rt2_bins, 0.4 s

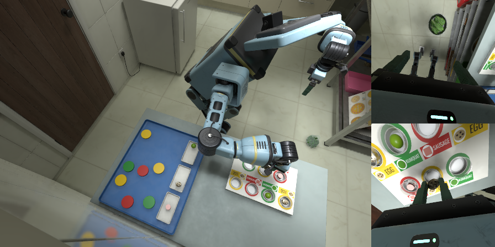R 436 -461 81, -1 0 -100, -100 2 1, 29. L 432 -23 254, 0 0 -100, 0 -100 0, 110. Base. Camera 248 -914 1009, -27 43 -86, 85 52 0

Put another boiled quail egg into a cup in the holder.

0 129 129 127 128 128 128 191 128 128 128 128 128 128 0 128 128 128
